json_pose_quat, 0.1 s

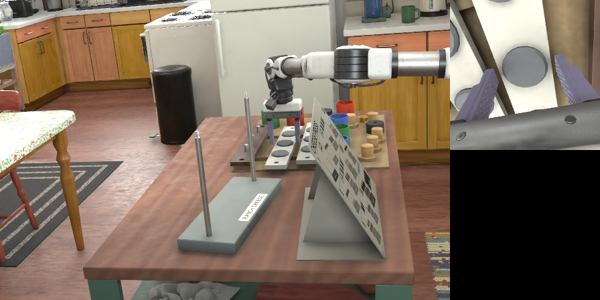R 817 -264 905, 0 0 -100, 100 -4 0, 67. Base. Camera 570 1563 1501, 22 -92 -31, -97 -20 -10
{"arm": {"position": [0.817, -0.264, 0.905], "rotation": [0.000, 0.721, 0.693, 0.001], "gripper": 0.067}, "base": [0.000, 0.000, 0.000]}

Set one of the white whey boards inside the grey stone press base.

{"arm": {"position": [0.817, -0.264, 0.894]}}
